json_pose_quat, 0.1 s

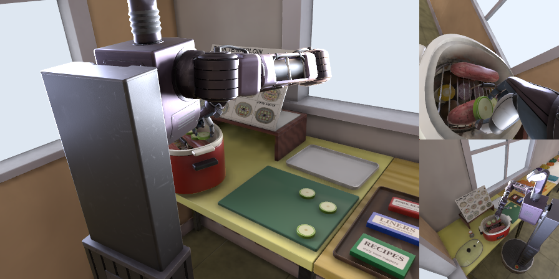R 334 70 164, 21 4 -98, -21 98 0, 27, tips 13 12 105, 13 65 106, 5 37 55, -9 35 49, -18 35 45. Base. Camera -515 -519 628, 75 50 -43, 52 -85 -8
{"arm": {"position": [0.334, 0.070, 0.164], "rotation": [0.105, -0.104, 0.989, 0.010], "gripper": 0.027, "thumb": [0.013, 0.012, 0.105], "index": [0.013, 0.065, 0.106], "middle": [0.005, 0.037, 0.055], "ring": [-0.009, 0.035, 0.049], "little": [-0.018, 0.035, 0.045]}, "base": [0.000, 0.000, 0.000]}

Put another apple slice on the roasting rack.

{"arm": {"position": [0.333, 0.069, 0.163], "gripper": 0.012, "thumb": [0.013, 0.018, 0.104], "index": [0.013, 0.059, 0.104], "middle": [0.005, 0.037, 0.056], "ring": [-0.008, 0.035, 0.050], "little": [-0.018, 0.035, 0.044]}}
